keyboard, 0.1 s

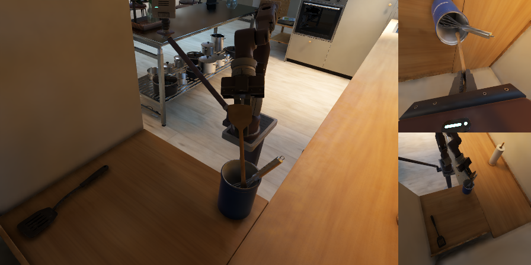R 129 400 510, -2 69 -72, 96 -20 -22, 10. Camera 730, 3 62 78, 100 -5 0

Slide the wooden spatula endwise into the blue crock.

> a3 f15 s2 i1 l2 x10
